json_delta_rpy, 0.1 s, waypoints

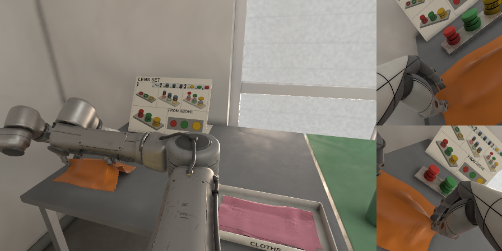R 610 234 943, 0 -1 -100, 100 9 0, 0, tips 17 43 134, 26 56 135, 6 55 135, -11 46 62. L 600 418 905, 1 0 -100, -100 -9 -1, 17, tips 16 -34 134, 26 -68 135, 7 -67 136, -11 -43 71. Base. Camera 135 -263 1338, 84 36 -40, 39 -92 -2

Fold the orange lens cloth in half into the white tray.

{"right": {"position": {"x": -0.1, "y": -0.2, "z": 0.3}, "rotation": {"roll": 0.6, "pitch": -0.6, "yaw": 0.5}, "thumb": {"thumb_x": 0.0, "thumb_y": 6.1, "thumb_z": -1.7}, "index": {"index_x": -1.3, "index_y": -4.7, "index_z": -1.8}, "middle": {"middle_x": 0.6, "middle_y": 0.2, "middle_z": -0.6}, "ring": {"ring_x": 0.0, "ring_y": -0.8, "ring_z": 0.6}}, "left": {"position": {"x": 0.0, "y": -0.1, "z": -1.0}, "rotation": {"roll": 0.5, "pitch": 0.7, "yaw": -0.1}, "grip": 0.13, "thumb": {"thumb_x": 0.5, "thumb_y": -1.1, "thumb_z": 0.0}, "index": {"index_x": 0.0, "index_y": 2.6, "index_z": 0.0}, "middle": {"middle_x": 0.0, "middle_y": 2.7, "middle_z": 0.0}, "ring": {"ring_x": 0.0, "ring_y": 0.0, "ring_z": 0.1}}, "base": {"forward": -0.1, "left": 0.1, "turn_left": 0.0}}
